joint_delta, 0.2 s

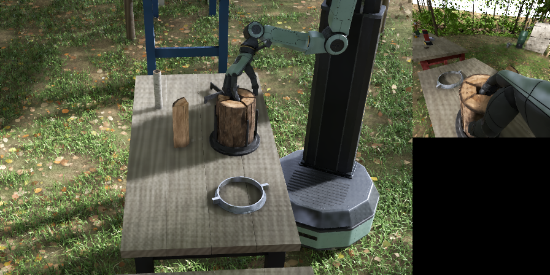R joints 61 -2 107 39 -81 -17, 426 -279 203, 26 40 -88, 84 -54 0, 72, tips 19 10 149, 27 102 150, 5 101 149, -16 102 145. Torso joints 756. Base. Camera 2267 369 1412, -74 -33 -59, -41 91 0

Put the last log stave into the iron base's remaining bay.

R502503508500491505499t500500500i500500500m500500500r500500500 B500500500
